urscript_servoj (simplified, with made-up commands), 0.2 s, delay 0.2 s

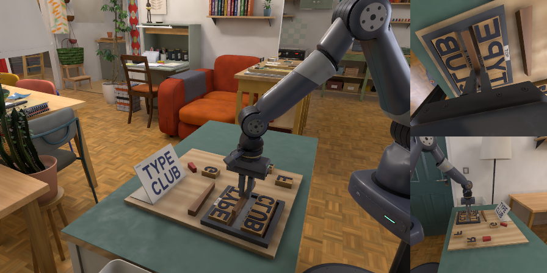R joints 10 46 88 -1 46 -59, 520 -79 81, 1 -1 -100, 77 -64 1, 11. Torso joints 507. Base. Camera 781 550 540, -20 -90 -39, -98 21 2
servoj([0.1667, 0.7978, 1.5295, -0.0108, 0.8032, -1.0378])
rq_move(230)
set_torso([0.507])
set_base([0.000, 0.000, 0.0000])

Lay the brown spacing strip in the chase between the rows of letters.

servoj([0.1467, 0.8152, 1.5248, -0.0005, 0.8014, -1.0315])
rq_move(239)
set_base([0.000, 0.000, 0.0001])
